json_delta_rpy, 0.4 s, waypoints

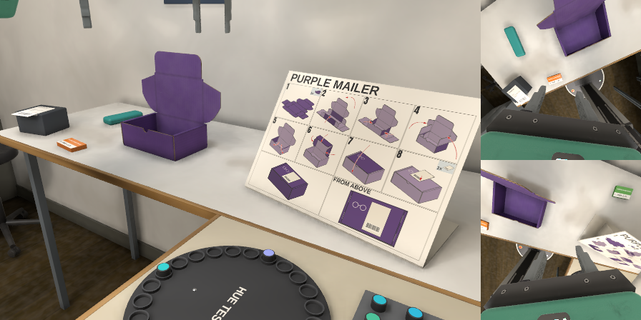R 532 -185 360, 0 -1 -100, 52 -86 1, 60. L 439 193 363, 0 -1 -100, -54 -84 0, 60. Base. Camera -168 -783 398, 75 55 -38, 59 -80 1

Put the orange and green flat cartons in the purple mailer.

{"right": {"position": {"x": -1.9, "y": 0.3, "z": 1.3}, "rotation": {"roll": -0.1, "pitch": -0.3, "yaw": -0.3}}, "left": {"position": {"x": -1.9, "y": 0.3, "z": 1.1}}, "base": {"forward": 27.5, "left": -4.2, "turn_left": 1.6}}
